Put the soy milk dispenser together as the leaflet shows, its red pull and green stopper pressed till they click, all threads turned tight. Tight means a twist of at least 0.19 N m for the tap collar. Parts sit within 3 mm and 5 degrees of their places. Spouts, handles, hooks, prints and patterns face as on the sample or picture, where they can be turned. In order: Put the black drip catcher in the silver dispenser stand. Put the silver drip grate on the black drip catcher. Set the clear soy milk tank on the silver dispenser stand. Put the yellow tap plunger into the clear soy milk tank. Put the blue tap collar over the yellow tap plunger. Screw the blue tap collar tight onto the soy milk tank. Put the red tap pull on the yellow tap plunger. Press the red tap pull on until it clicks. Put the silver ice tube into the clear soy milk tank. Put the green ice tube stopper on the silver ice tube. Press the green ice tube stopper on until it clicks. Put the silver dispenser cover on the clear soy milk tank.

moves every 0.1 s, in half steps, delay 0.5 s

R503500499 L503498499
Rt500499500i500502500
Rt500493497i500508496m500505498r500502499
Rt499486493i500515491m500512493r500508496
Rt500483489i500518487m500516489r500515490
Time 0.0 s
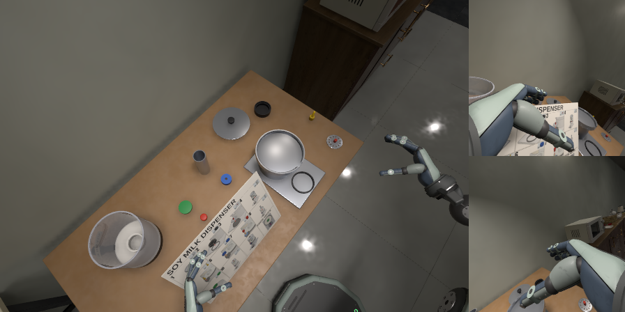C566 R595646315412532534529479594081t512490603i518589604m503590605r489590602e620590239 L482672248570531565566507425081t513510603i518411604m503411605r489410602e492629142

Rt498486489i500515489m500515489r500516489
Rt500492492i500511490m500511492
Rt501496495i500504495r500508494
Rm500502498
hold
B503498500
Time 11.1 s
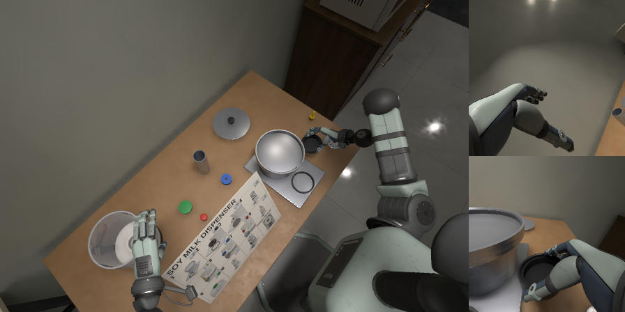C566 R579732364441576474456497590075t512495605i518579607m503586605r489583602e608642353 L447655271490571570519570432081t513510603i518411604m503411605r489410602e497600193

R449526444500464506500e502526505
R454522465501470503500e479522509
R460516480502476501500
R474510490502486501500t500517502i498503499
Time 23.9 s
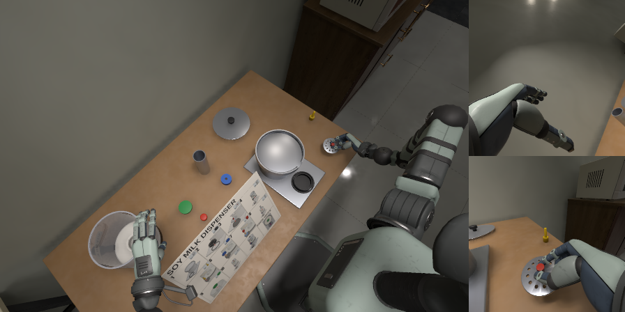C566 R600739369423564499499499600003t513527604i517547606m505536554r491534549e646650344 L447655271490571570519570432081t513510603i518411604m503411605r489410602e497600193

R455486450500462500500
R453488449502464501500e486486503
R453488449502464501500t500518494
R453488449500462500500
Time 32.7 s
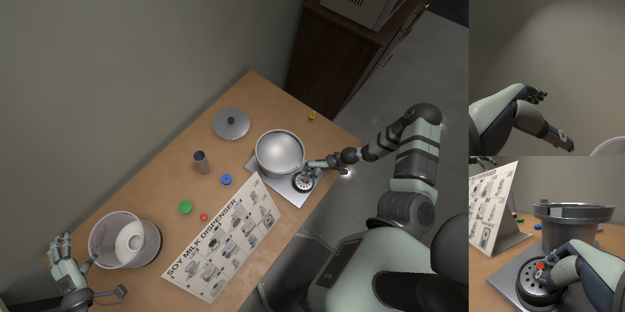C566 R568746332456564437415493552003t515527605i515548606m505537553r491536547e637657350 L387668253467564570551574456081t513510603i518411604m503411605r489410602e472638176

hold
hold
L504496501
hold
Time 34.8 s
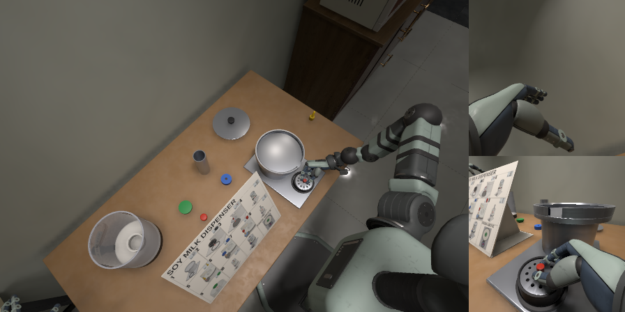C566 R568746332456564437415493552007t515524605i515550606m505537553r491536547e637657350 L371673227455564563566571475081t513510603i518411604m503411605r489410602e473647169

R503502499t496495500m500500505
Rm500500502r500499503
R503500499m500500502
Rt496498501r500500501 L503498499
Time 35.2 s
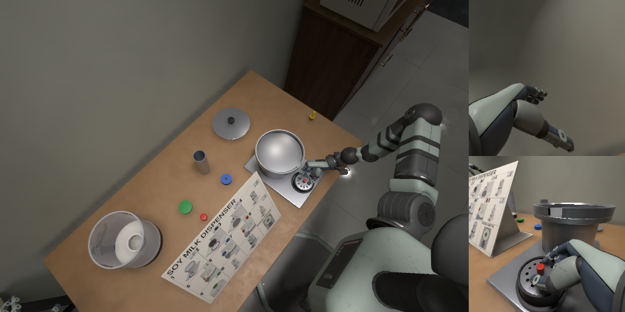C566 R567746332456564437415493552020t515516604i513560605m505537557r491535551e637657350 L371673227455564563566571475081t513510603i518411604m503411605r489410602e473647169

R503502499t495499501
hold
Rt495500500
Rt495500500
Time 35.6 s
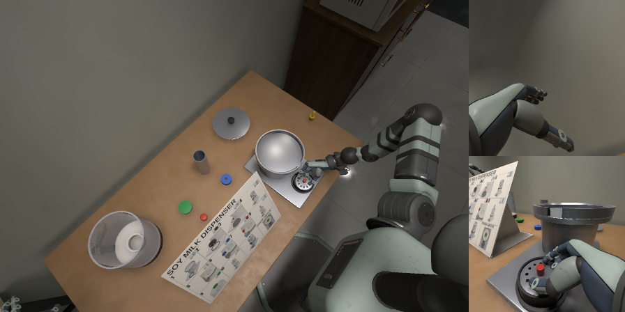C566 R567746332456564437415493552023t514513604i513561606m505536561r491534555e637657350 L371673227455564563566571475081t513510603i518411604m503411605r489410602e473647169

Rt494501500
R507486503
R515458510
R533446509502504505500t499501500
R560458500505514510500t503502500
R561464498506516511500t504503500
R540462501505514509500
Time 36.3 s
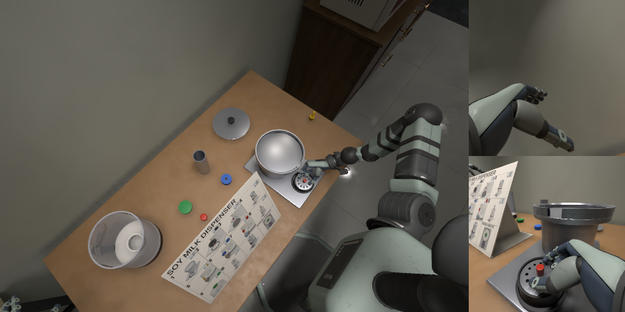C566 R568745332457564437415494552022t513514605i513561606m505536562r491534555e637656350 L371673227455564563566571475081t513510603i518411604m503411605r489410602e473647169

R520466504502510505500
R507478503500506504500
R504488500
hold
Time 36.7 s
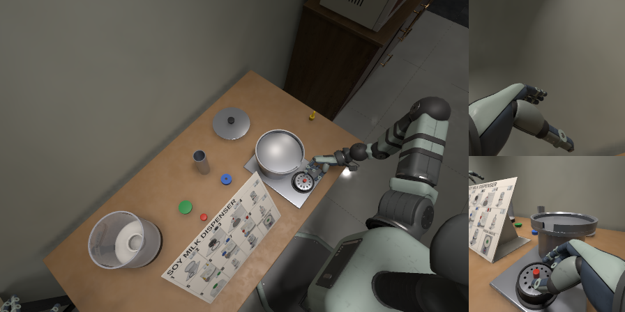C566 R577736334450564442419489558020t510516605i513561606m505536562r491534555e638647348 L371673227455564563566571475081t513510603i518411604m503411605r489410602e473647169

hold
hold
hold
hold
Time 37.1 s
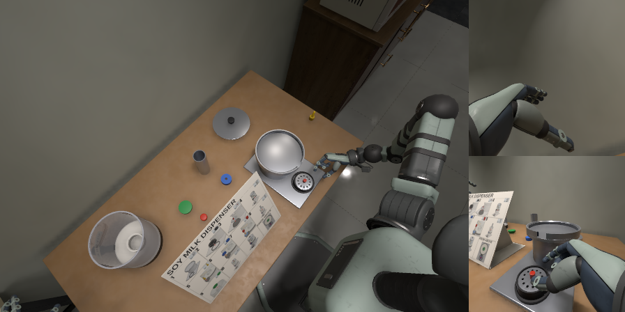C566 R580729335444563447423484562019t512518605i513561606m505536562r491534555e637644348 L371673227455564563566571475081t513510603i518411604m503411605r489410602e473647169

hold
R502500501
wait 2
R503500499
E510504
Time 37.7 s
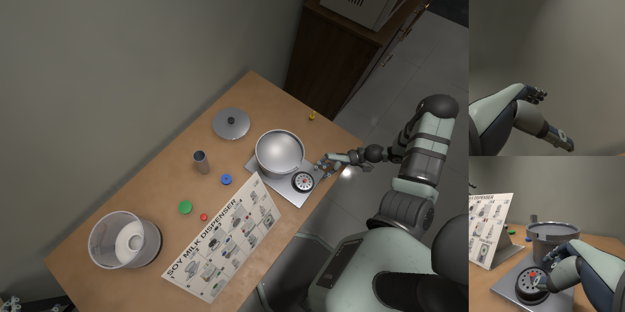C566 R580729335444563446423484562019t512518605i513561606m505536562r491534555e637644348 L371673227455564563566571475081t513510603i518411604m503411605r489410602e473647169

E534512
E562522
E579528
E575526
E551518
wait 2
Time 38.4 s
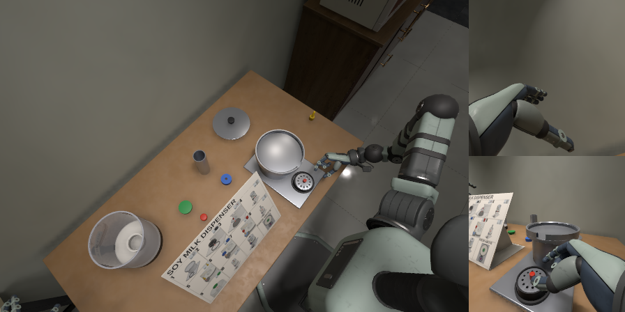C566 R581729335444563446423484562018t512518605i513561606m505536562r491534555e637644347 L371673227455564563566571475081t513510603i518411604m503411605r489410602e473647169

hold
hold
hold
hold
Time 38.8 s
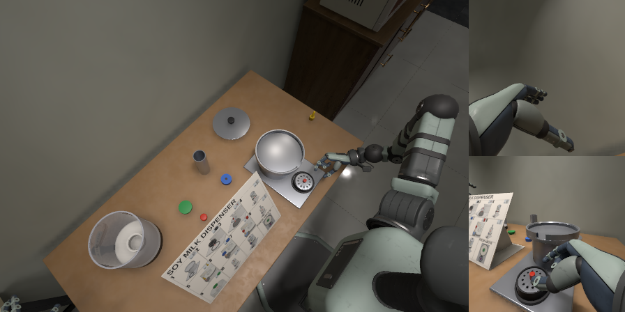C566 R581729335444563446423484562018t512518605i513561606m505536562r491534555e637644347 L371673227455564563566571475081t513510603i518411604m503411605r489410602e473647169

hold
B501506497
B502516492
B503528486
B504538482
B505547478
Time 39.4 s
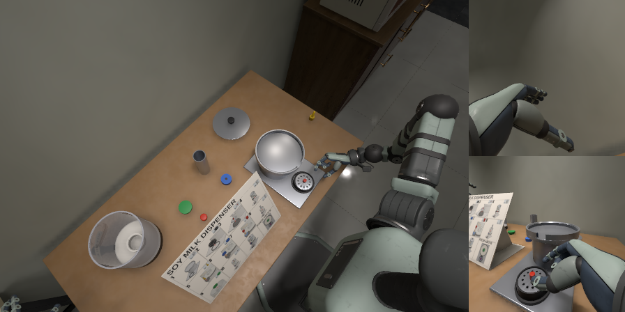C566 R581729335444563446423484562018t512518605i513561606m505536562r491534555e637644347 L371673227455564563566571475081t513510603i518411604m503411605r489410602e473647169

B506554474
B507558471
B508561470
B508562470
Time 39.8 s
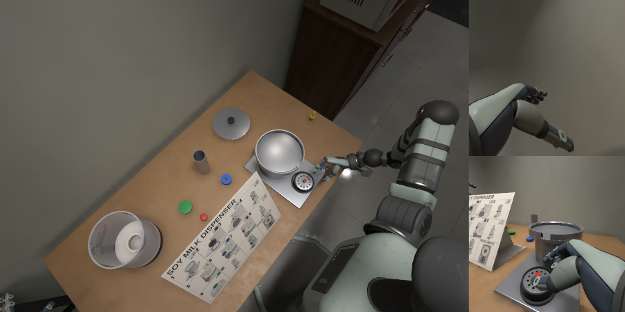C566 R577729328442563448426484565018t512518605i513561606m505536562r491534555e633644338 L363673229458564564565571472081t513510603i518411604m503411605r489410602e462647166

B508560470
B507556472
B506551475
B505543479
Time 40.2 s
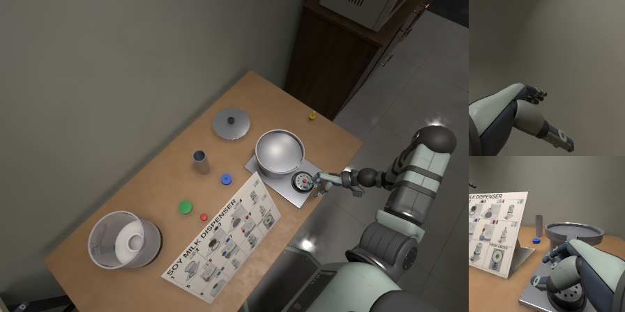C566 R564729310437563454432484572018t512518605i513561606m505536562r491534555e623644317 L342673231464564568562571466081t513510603i518411604m503411605r489410602e438647160

B504534483
B503524488
B501512494
hold
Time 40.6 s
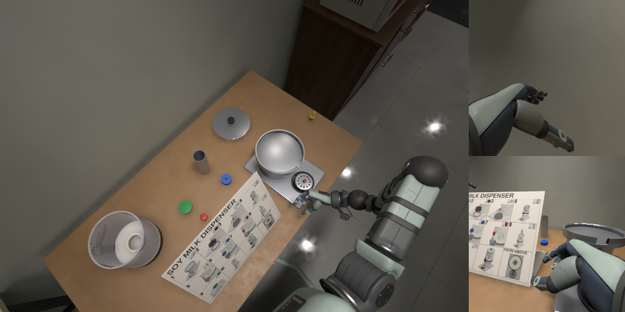C566 R553729297434563459438484577018t512518605i513561606m505536562r491534555e611644297 L325674235469564571559571462081t513510603i518411604m503411605r489410602e413647157

hold
hold
hold
hold
